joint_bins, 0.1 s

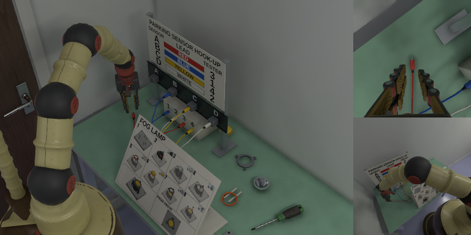R joints -37 36 30 73 3 34 -23, 581 427 80, 8 10 -99, 85 -53 1, 26. Torso joints 280. Camera -228 -933 1496, 44 57 -69, 77 -64 -4

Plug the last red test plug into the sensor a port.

128 130 129 127 128 126 128 51 128
